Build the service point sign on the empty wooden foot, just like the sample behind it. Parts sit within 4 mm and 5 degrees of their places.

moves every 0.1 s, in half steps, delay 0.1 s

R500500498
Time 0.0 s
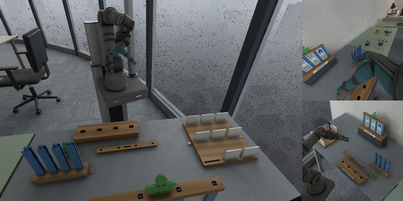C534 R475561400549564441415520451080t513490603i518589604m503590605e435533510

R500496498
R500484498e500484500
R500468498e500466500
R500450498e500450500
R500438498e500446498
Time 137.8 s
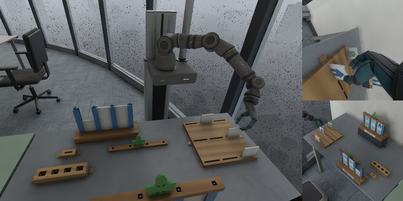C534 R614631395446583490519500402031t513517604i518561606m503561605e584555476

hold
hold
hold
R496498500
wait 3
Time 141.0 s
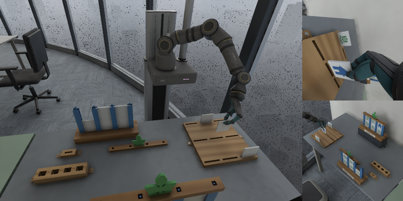C534 R591624393446584489519500402001t513530604i517544606m503545605e581539480

R363460493504500502500
R361462493506502501500
R361462493506502501500
R363462491508502501500
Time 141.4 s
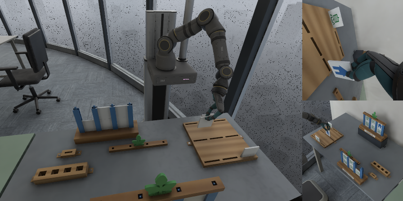C534 R567617391445583492519502402001t513530604i517544606m503545605e575528481

R363462491510500501500
R361462491512500503500
R361464493512500503500
R361464493512502503500
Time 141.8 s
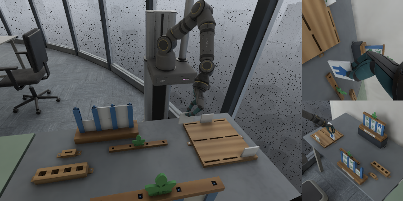C534 R543610390445583497519509402001t513530604i517544606m503545605e564519478

R363464493512502503500
R363466493512500503500
R363466493512500503500
R361466493510500501500
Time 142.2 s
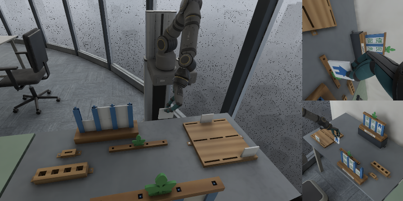C534 R519604389443582503518516403001t513530604i517544606m503545605e549512474

R361466495
R359466496
R359468498
R359468500496500500500
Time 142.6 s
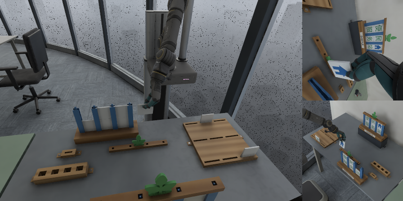C534 R496599388443582506518520404001t513530604i517544606m503545605e533509472

R360468502494500500500
R360468502488500499500
R358468504486502497500
R358472506482500497500
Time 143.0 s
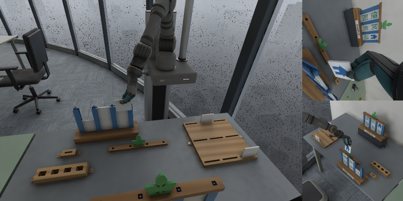C534 R472593388443582503518515403001t513530604i517544606m503545605e519508473

R356472510482500497500
R357474514482500497500
R359476518484502497500
R374484525488502497500
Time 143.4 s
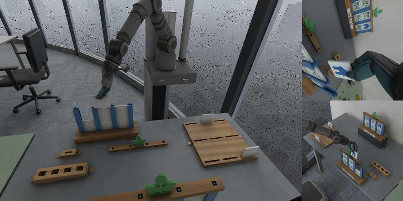C534 R447589389445583494518505402001t513530604i517544606m503545605e501511478

R394492531492500499500
R430502526
R463506515
R488510505498500500500
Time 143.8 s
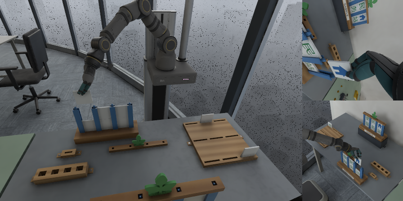C534 R430587393446583490518500402001t513530604i517544606m503545605e488516484

hold
hold
Rt503511497
hold
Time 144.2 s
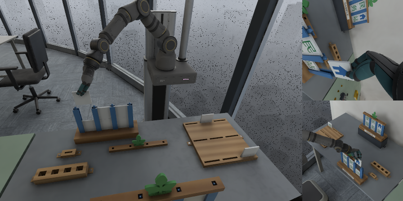C534 R429589394446583490518499402001t513530604i517544606m503545605e486517485

hold
hold
hold
R504502500
hold
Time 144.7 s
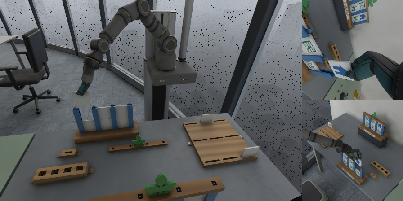C534 R429589394446583490518499402001t513530605i517544606m503545605e486517485

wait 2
R500500498
hold
R502504496498498500500
R502510496
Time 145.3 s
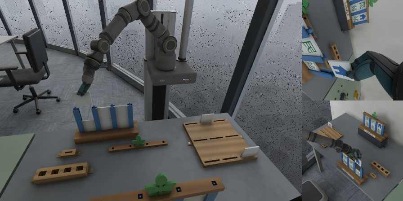C534 R430589394446583490518499402001t513530605i517544606m503545605e486517485

R502518496
R500526498
R500528500
R500526500
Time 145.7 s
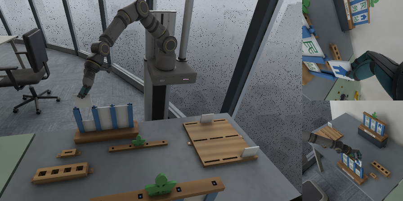C534 R430592393446583488519498402001t513530605i517544606m503545605e485519484

R500518500
R500510498
hold
hold
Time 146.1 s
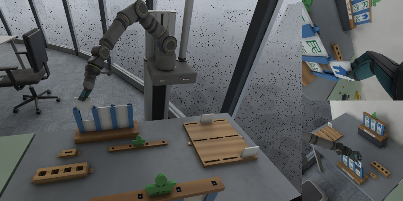C534 R430595393446583488519498402001t513530605i517544606m503545605e484520484

hold
R500506500
R500516500
R500536500t501511496m500498499
R498552498
R498566498
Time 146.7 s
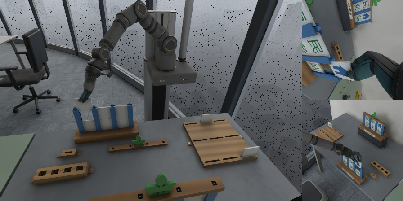C534 R429598393446583488519499402001t513530605i517544606m503545605e483521483

R498570498
R500558500
R500540500
R500520500
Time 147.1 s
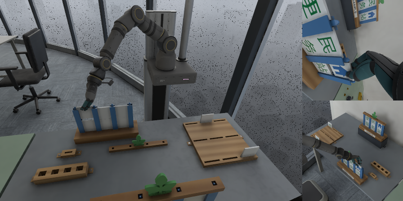C534 R429609393446583488519499402001t513530604i517544606m503545605e480526481

R500510500
R502504500500498498500
hold
hold
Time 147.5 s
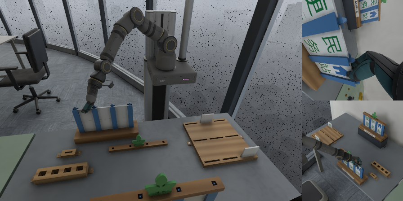C534 R429612393446583488519498402001t512530604i517544606m503545605e479528480

hold
R500504498
R500508498
R500512498
R502518500
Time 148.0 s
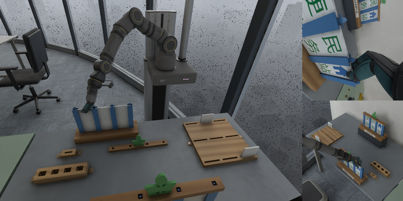C534 R429612393446583488519498402001t512530604i517544606m503545605e478528481

R500518500
R500516500
hold
Rt504511497
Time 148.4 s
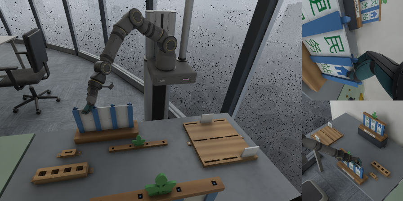C534 R429614393446583488519498402001t511530604i517543606m503545605e478529480

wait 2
Rt502506499i500495499m500499500
R502504500t499500500i500501500m500500501
R502502500t500499500m500501500
R502496500t500499499i500502499m500502499
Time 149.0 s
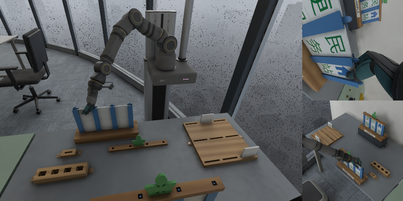C534 R429614393446584488519498402003t511529605i517544606m503545606e477529480

R504490500t500498499i500502499m500503499
R508482499t500497500i500503500m500503500
R518466499t500492500i500512500m500510500
R530448496t501487500i500516500m500514500
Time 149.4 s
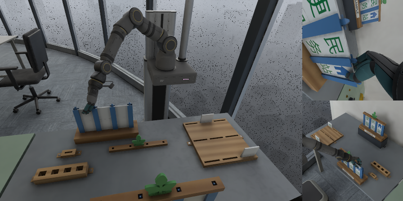C534 R430612393447584488519498402008t511526604i517547605m503548605e478528481

R551434482502500496500t501483500i500519500m500517500
R572432468503500490500t501482500i500519500m500519500
R595452458505500486500t501484500i500516500m501517500
R611478457504500482500t501490500
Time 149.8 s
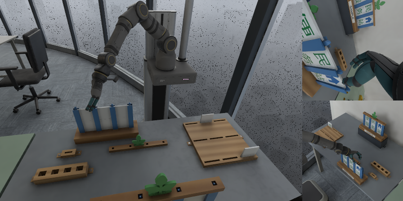C534 R439602390449585489519498402048t512508604i517569606m503568605e485521480

R621506462504500482500t500496500
R624524466504500480500t500499500
R624538472504500480500
R622548476506500479500
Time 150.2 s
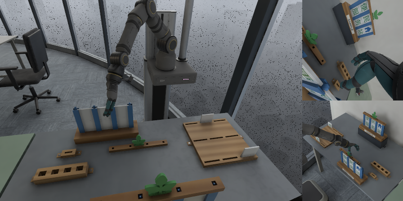C534 R460603384459591491519499402062t513502604i517576605m504577605e495516475

R621556480506500479500
R619562480504500480500
R615566482504500480500
R611572485504500482500
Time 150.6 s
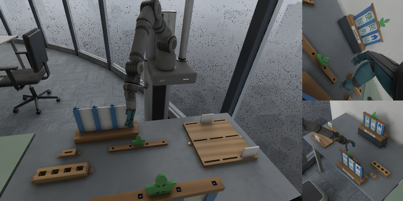C534 R482613380471595494519500402062t513501604i517576605m504577605e501517468

R599576488505500484500
R585576489503500486500
R558564493
R532546495
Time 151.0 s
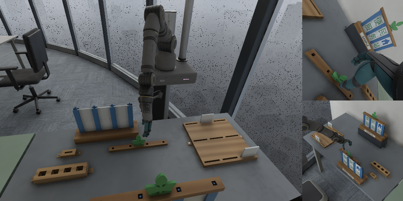C534 R499626378480598497519500402062t513501604i517576605m504577605e506522460

R512528497
R504514498
hold
R498502500
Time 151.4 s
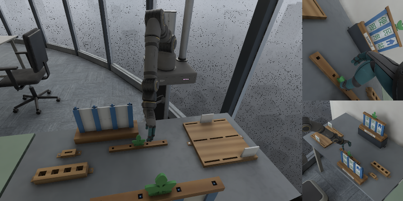C534 R502631378481598496519500402062t513501604i517576605m504577605e507526457

R498500500
hold
hold
R496508500t500503500i500497500m500497500
R492520501t500509500i500492500m500491500
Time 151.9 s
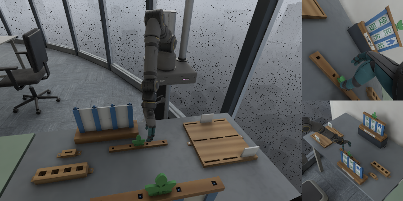C534 R501631378481598496519500402062t513502604i517576605m504577605e506526457

R484538501t500502500i500499500m500498500
R480554502500500502500t500506500i500497500m500498500
R476564500t500501500i500498500m500498500
R478568500t500504500i500495500m500495500
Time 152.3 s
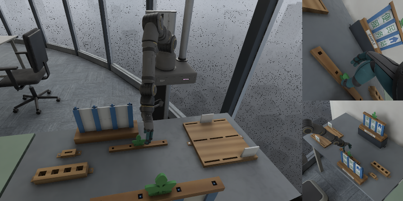C534 R499638378480598496519500402052t513507605i517572605m504572605e504530455

R482564499t500504500i500495500
R488558501t500505500i500495500m500495500
R492540501t500501500i500499500m499500500
R498522500t500505500i500497500m500498500
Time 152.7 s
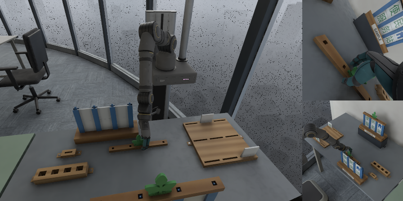C534 R496649378480598497519500402042t513512605i517566605m504567605e500539452

Rt500501500i500499500
Rt500503500i500498500m500499500
Rt500506499i500495499m500497500
Rt500500499i501500500m500499500
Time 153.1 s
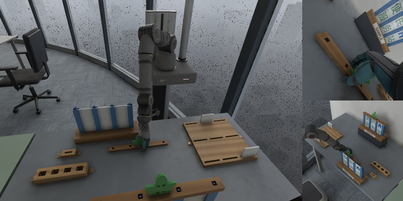C534 R496651378480598496519500402039t513514605i517565605m504566605e500541451

Rt500499500
R498500500t500501500i500498500m500498500
Rt500504500i500496500m500496500
R496500498t500504500m500496500
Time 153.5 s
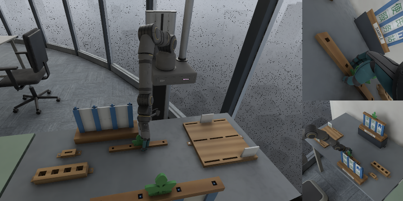C534 R496651378480598496519500402035t513515604i518563605m504564605e499541451

R496500498t500504500i500496500m500496500
Rt500503500i500496500m500496500
Rt500503500i500496500m500496500
Rt500503500i500496500m500496500
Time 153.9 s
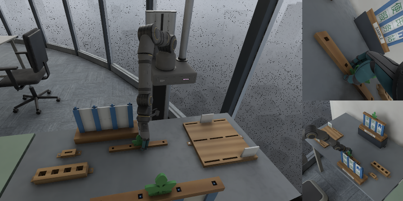C534 R495651378480598496519500402026t513520604i518558605m504559605e499541451

Rt500503500i500496500m500496500
Rt500502500i500498500m500499500
Rt501511497i500493498m500497499
Rt502520494i500488496m500495498
Rt502522492i499487495m500494497
Rt502522493i499486495m500492497
R500496500
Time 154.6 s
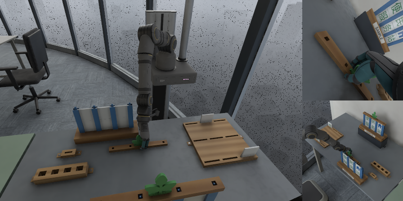C534 R495651378480598496519500402020t513523604i518556605m504556605e499541451

R498488500
R496470500
R488446501498500502500
R472418506
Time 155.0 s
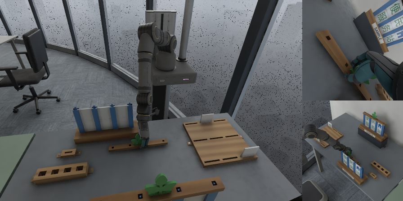C534 R495648378480598496519500402020t513523604i517556605m503556605e499540452

R455398510
R437388515500500502500
R425388518
R416392523500502502500
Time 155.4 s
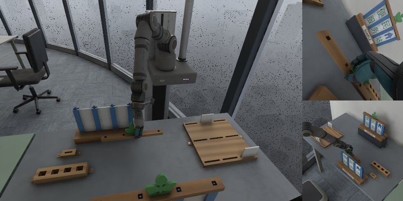C534 R487631380479598496519500402020t513523604i517556605m503556605e497529459

R412398525500502502500
R408402530
R406404534500500504500
R407408542
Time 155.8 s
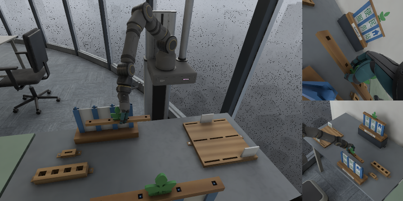C534 R471613384478597496518500402020t513523604i517556605m503556605e491522471

R412416549
R429436558500500502500
R447458561e496478554
R472482546e501484536
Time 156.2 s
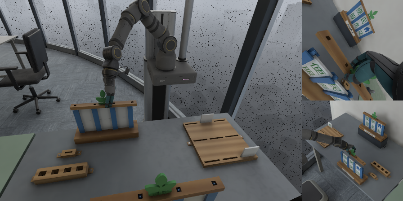C534 R457600393476597495518500402020t513523604i517556605m503556605e487518483

R488498525t501521493
R497506508
R500506500
hold
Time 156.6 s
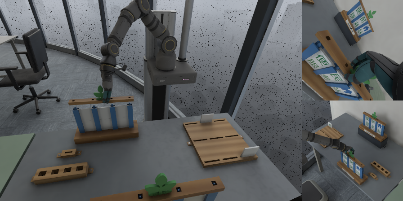C534 R454599398476597495518500402020t513523604i517556605m503556605e486516488

R502502500
hold
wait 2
R500502500
R500504500
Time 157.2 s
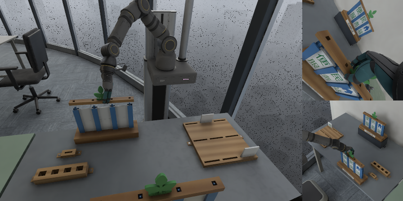C534 R454599398476597496518500402020t513523604i517556605m503556605e486516488

R498510500500498500500
R498514500
R498518500502498500500
R500518500
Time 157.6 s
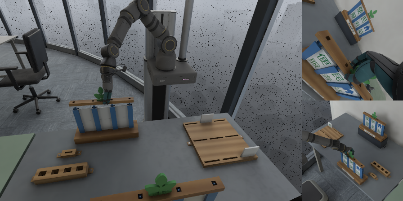C534 R454601398476597495519500402020t513523604i517556605m503556605e485517488

R500516500
R500514500
R500510500
hold
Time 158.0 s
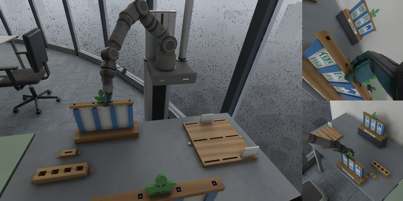C534 R454604398476597496519501402020t513523604i517556605m503556605e484518487

hold
hold
R500502500
R500504500
R500508500500500498500
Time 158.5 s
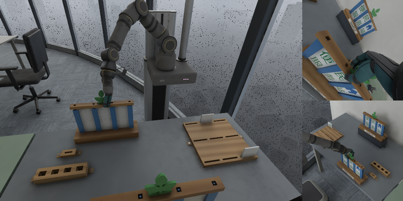C534 R454605398476597496519501402020t513523604i517556605m503556605e484518487

R500508498
R500508498
hold
hold
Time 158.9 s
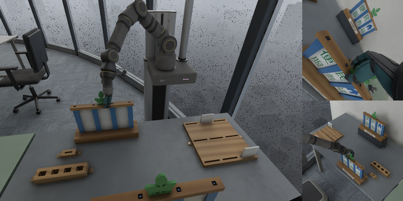C534 R453606398477597496519501402020t513523604i517556605m503556605e483519487

R502500500t500516495i500489497m500494498
R502498500t500506499i500496500m500498500
Rt500499500i500501500m500501500
Rt500499500i500501500m500501500
R502494500t500498500i500502500m500502500
R502486500t500498500i500502500m500502500
R508464501t500494500i500506500m500506500
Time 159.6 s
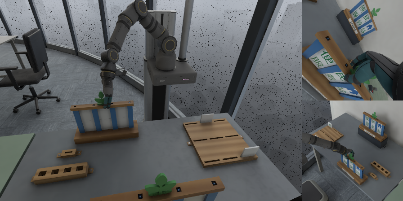C534 R454606398477597496519501402025t513520604i517558605m503558605e483519487

R512442505t500490500i500511500m500510500
R517418515i500509500
R516404527
R508408548
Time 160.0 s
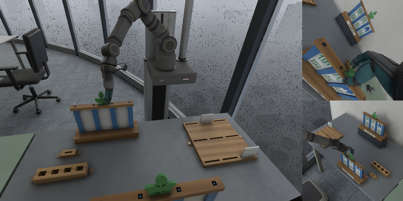C534 R455598399477597496519501402041t512512604i517567605m503566605e487515489

R499422564
R490452575500500498500
R486476571
R486494551
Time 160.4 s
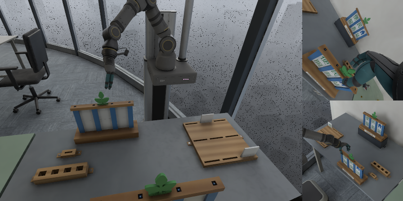C534 R456583409477597496519500402045t512510604i517568605m503568605e495507499

R490500529
hold
hold
hold
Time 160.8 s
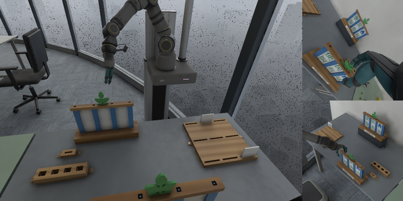C534 R454583416477597495519500402046t512510604i517568605m503568605e497506503

hold
hold
hold
hold
